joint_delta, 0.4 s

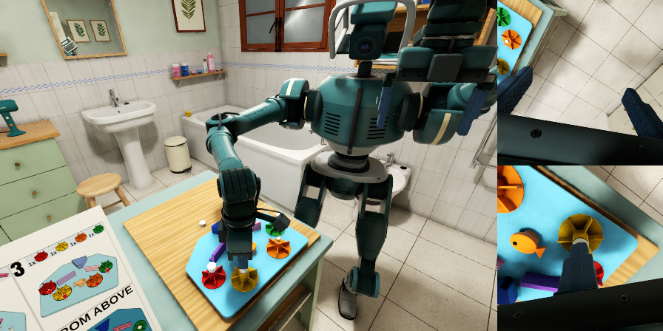R joints 86 26 -86 67 -94 91 -75, 578 -171 86, 0 0 -100, 91 42 0, 0. L joints 144 26 -112 88 -43 97 -124, 402 109 383, 0 0 -100, 0 100 0, 110. Torso joints 334. Base. Camera 885 10 527, -78 -40 -48, -43 90 -5

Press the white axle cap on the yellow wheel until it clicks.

R504501501502501503501529 L500500500500500500500500 B500500500
